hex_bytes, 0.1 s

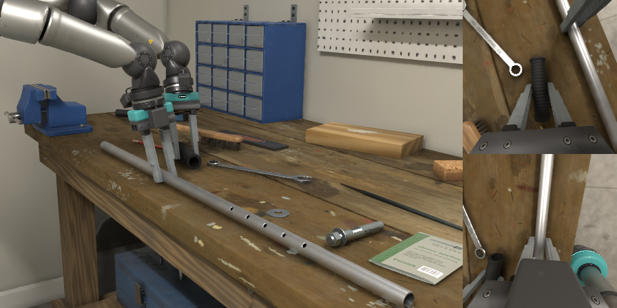R -129 315 1055, 20 98 -2, -81 15 -56, 22. L -99 313 1206, 13 93 -34, -94 0 -35, 33. Camera 332, 0 25 97, 100 -1 0

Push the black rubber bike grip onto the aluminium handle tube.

7FE8007E780C7E8804FFC8108097A7800800800999
